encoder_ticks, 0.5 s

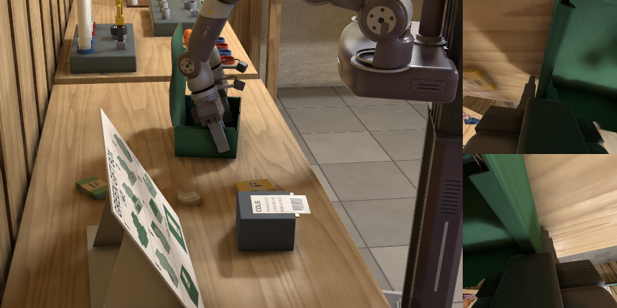R joints -10 75 0 79 1 46 2, 444 -119 821, -34 -4 -94, 11 -99 0, 13. L joints -11 69 4 84 0 45 16, 418 116 837, -37 7 -93, 7 -99 -10, 20. Torso joints 783. Base. Camera 158 1745 1568, 13 -90 -42, -99 -16 2
1937,2896,2046,2951,2064,2575,2076,13,1920,2828,2093,3007,2052,2561,2232,20,783,0,0,2048

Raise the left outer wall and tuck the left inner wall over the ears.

1936,2919,2038,2923,2058,2613,2076,8,1926,2897,2081,2936,2045,2612,2225,24,783,0,0,2048
